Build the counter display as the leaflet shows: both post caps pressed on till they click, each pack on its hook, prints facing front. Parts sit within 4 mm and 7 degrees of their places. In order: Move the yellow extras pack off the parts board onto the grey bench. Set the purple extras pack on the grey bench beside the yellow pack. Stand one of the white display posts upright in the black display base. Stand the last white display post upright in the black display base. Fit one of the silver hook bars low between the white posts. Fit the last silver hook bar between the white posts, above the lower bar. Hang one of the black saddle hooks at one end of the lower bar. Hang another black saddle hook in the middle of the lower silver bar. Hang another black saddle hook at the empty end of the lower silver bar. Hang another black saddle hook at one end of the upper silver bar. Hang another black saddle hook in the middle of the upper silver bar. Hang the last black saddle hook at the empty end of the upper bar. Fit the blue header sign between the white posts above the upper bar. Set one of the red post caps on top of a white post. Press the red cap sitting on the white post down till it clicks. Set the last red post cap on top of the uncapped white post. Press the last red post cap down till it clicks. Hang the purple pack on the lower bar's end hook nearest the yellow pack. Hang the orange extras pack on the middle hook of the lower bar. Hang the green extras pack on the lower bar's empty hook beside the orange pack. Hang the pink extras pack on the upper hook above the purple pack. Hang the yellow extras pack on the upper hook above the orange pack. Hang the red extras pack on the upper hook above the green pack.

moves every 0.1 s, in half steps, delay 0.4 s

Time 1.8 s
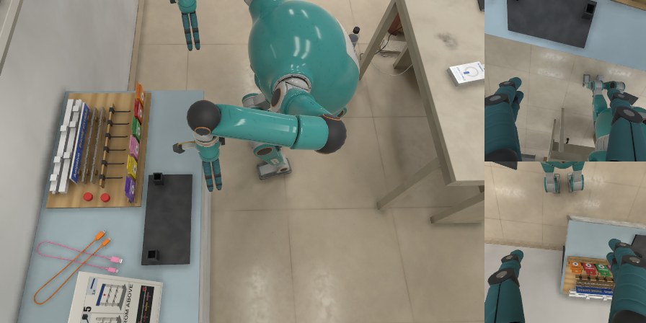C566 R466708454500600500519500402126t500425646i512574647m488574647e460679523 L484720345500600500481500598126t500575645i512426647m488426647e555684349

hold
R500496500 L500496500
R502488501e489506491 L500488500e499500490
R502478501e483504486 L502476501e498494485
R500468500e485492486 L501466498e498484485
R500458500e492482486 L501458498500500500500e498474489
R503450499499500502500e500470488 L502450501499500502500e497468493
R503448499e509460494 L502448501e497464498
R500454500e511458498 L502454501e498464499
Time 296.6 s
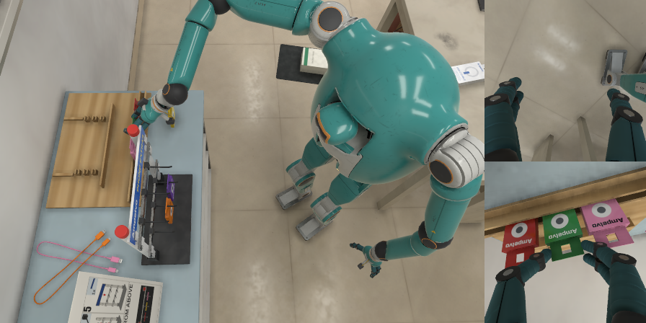C566 R416755397429570496492486401045t500471646i512531647m488536647e488681460 L645892305500600500446500584126t500575645i512426647m488426647e652759306

R588478464
R594498451
R596506443e485506460
R594504443e483506451
R595504441e482512442
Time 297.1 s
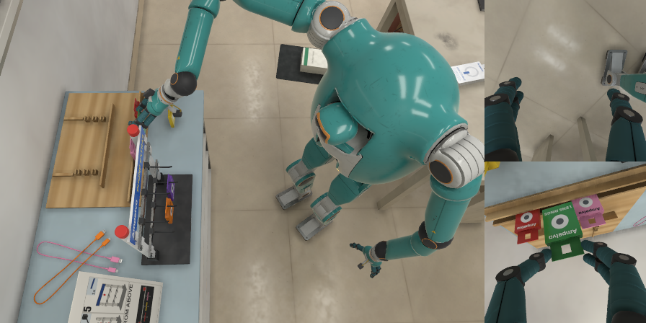C566 R429742394429570496492486401045t500471646i512531647m488536647e490674463 L645892305500600500446500584126t500575645i512426647m488426647e652759306

R595508441e481520432
R583506433e483522418
R570506419e485524404
R551506405e492524393
R531508395e500522389
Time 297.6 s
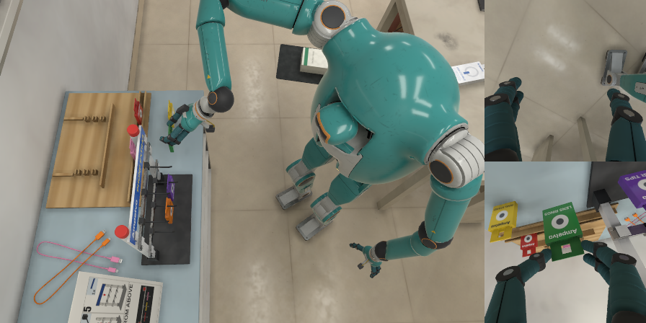C566 R455743378429570496492486401045t500472646i512531647m488536647e485678449 L645892305500600500447500584126t500575645i512426647m488426647e652759306

R512506391e509518394
R503510392e515518400
R500508389e522516404
R500508389e530516405
R500506389498498499500e536514408
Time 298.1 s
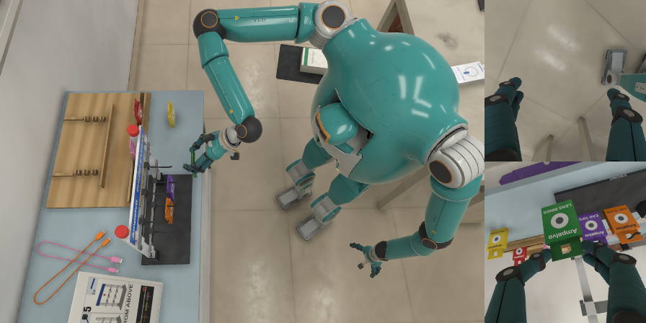C566 R470745354429570496492486401045t500472646i512531647m488536647e484684420 L645892305500600500446500584126t500575645i512426647m488426647e652759306

R500506389e544514407
R497508393e552514409
R492506400e556512417
R475506430
R461504463
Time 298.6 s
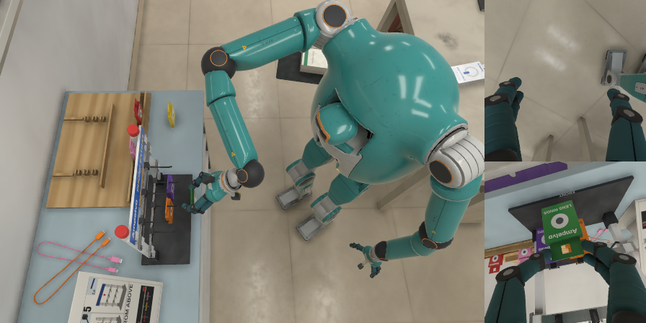C566 R470747324430571496492486401045t500472646i512531647m488536647e493688393 L645892305500600500446500584126t500575645i512426647m488426647e652759306

R470500489
R488500498
hold
hold
hold
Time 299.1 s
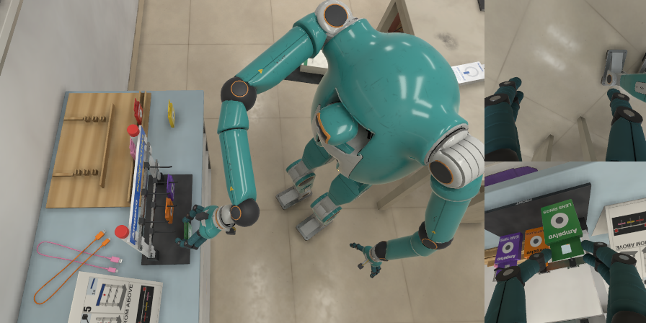C566 R464749305429571496491486401045t500472646i512531647m488536647e503691380 L645892305500600500447500584126t500575645i512426647m488426647e652759306

hold
hold
R492500500
R483500501500502500500
R481500501500504500500
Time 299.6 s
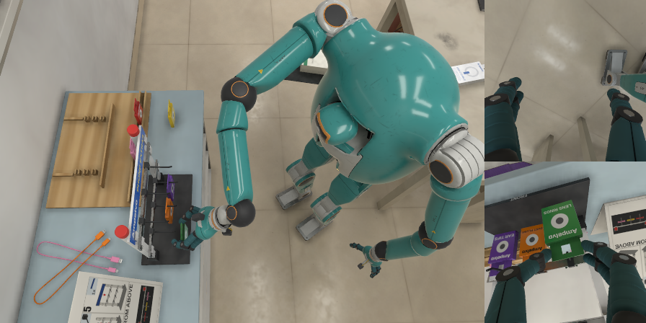C566 R464749304429571495492486401045t500472646i512531647m488536647e503691380 L645892305500600500446500584126t500575645i512426647m488426647e652759306

R481502501
R477502499
R471502500
R465502498
R465502500
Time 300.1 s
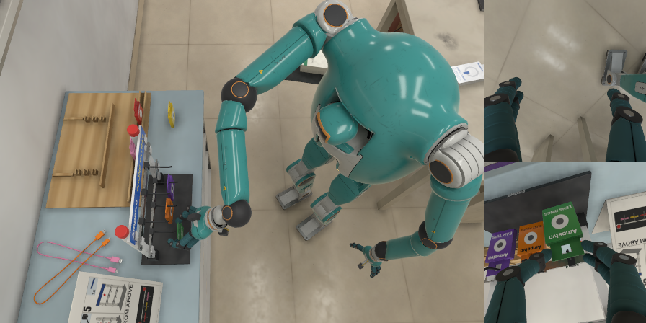C566 R460749305429571497490486401045t500472646i512531647m488536647e503691380 L645892305500600500446500584126t500575645i512426647m488426647e652759306

R477502499
R494504500
hold
R500500500
hold
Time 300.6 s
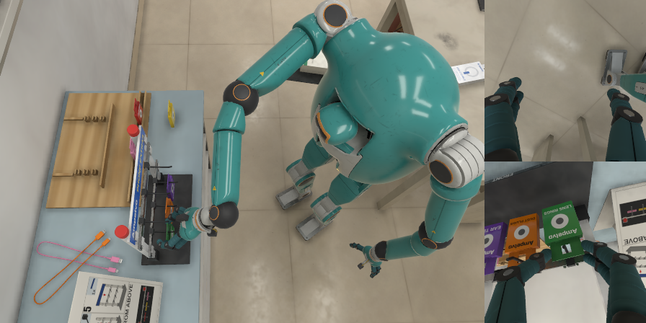C566 R452749305429571497490486401045t500472646i512531647m488536647e504692379 L645892305500600500446500584126t500575645i512426647m488426647e652759306

hold
hold
Rt500495500i500504500
hold
Rt500495501i500505501
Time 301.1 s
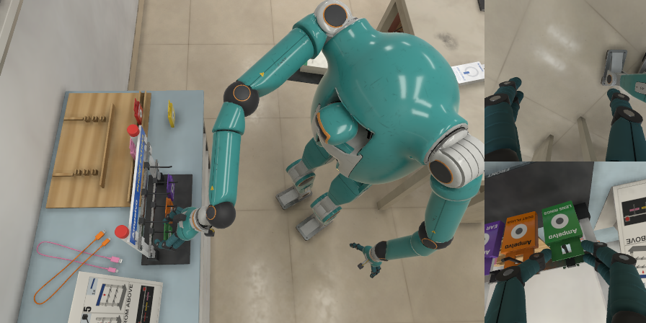C566 R452750304429571497491486401045t500472646i512531647m488536647e504692379 L645892305500600500446500584126t500575645i512426647m488426647e652759306

Rt500495500i500503500
Rt500497500
hold
Ri500500499
hold
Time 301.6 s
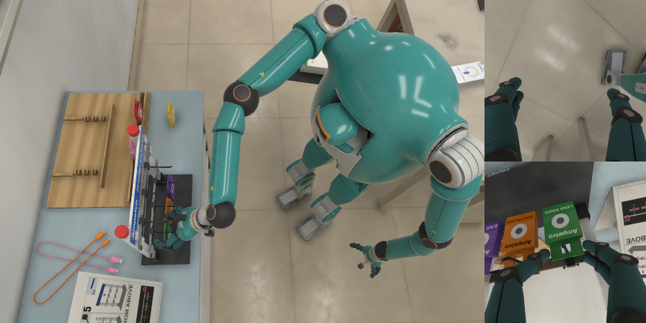C566 R452750304429570497491486401052t500467646i512536648m488536647e504692379 L645892305500600500446500584126t500575645i512426647m488426647e652759306

hold
R519482499
R536466505
R543462523
R544472549e461470547
R537484573
R531496593
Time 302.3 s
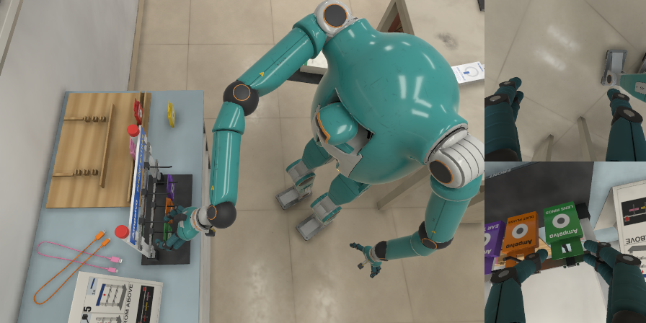C566 R455747304429570496491486401054t500464646i512536647m488536647e503690380 L645892305500600500446500584126t500575645i512426647m488426647e652759306

R529504600
R529502600
R529502600
R529504600e475490578
R529504600e480488575
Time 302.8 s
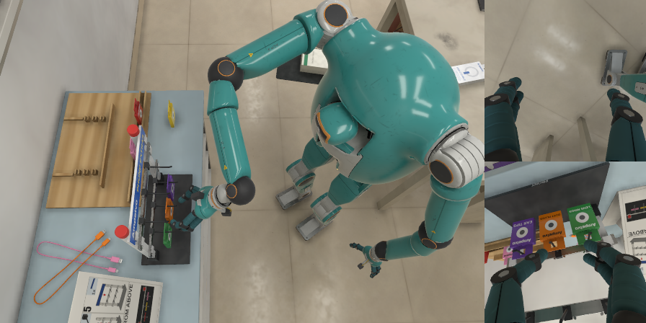C566 R465742322429570496491485401054t500464646i512536647m488536647e491685399 L645892305500600500446500584126t500575645i512426647m488426647e652759306

R527504600
R518504601
R502504599
R467502582
R433502564501500498500
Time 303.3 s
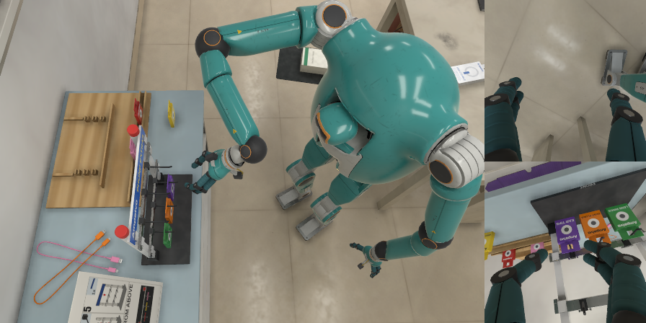C566 R473742350429570496491485402054t500464646i512536647m488536647e484683421 L645892305500600500446500584126t500575645i512426647m488426647e652759306

R410502544e509478569
R402502527e507480548
R401500518500498500500
R399502518
R399498518
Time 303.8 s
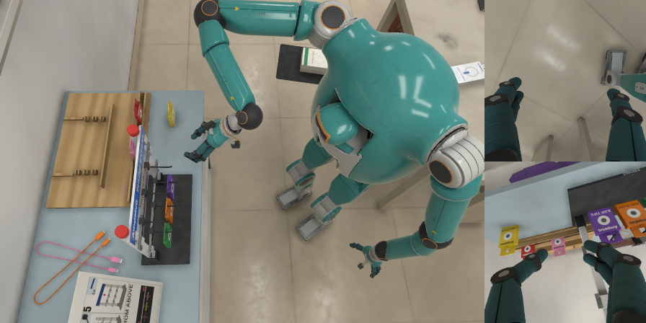C566 R464743372430571496491485401054t500464646i512536647m488536647e484679444 L645892305500600500446500584126t500575645i512426647m488426647e652759306

R401502518
R408514516
R421528512
R450544508e498520487
R479550502
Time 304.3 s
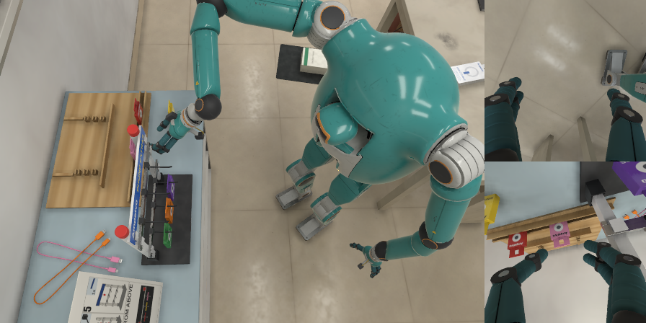C566 R437743377430571496491486401054t500464646i512536647m488536647e485678450 L645892305500600500446500584126t500575645i512426647m488426647e653759306

R494534498
R500514500
hold
hold
hold
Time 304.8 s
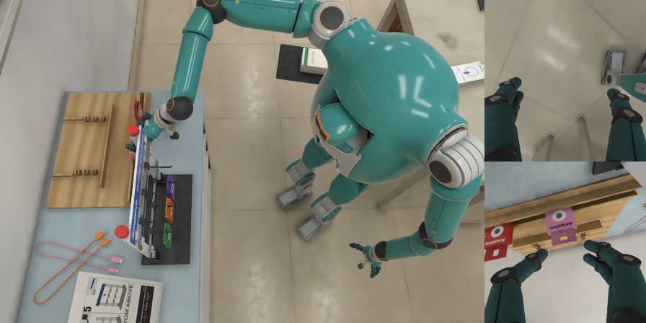C566 R422753379430571496492486401054t500464646i512536647m488536647e485683447 L645892305500600500447500585126t500575645i512426647m488426647e652759306

R489510501
R479520500499500502500
R477524499
R481520501
R490512499
hold
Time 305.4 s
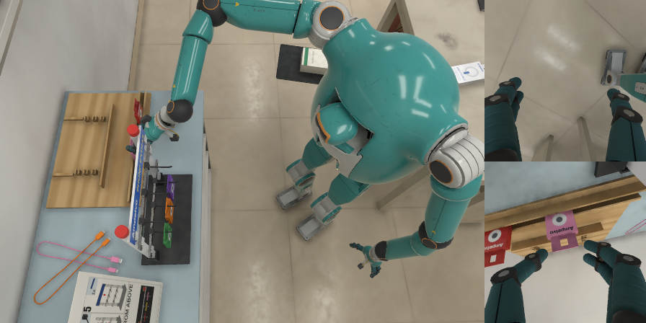C566 R420755379430571495492485401054t500464646i512536647m488536647e484685446 L645892305500600500446500584126t500575645i512426647m488426647e652759306

hold
Rt500505500i500496500
hold
Rt500505500
Rt500504500i500497500
Ri500497500
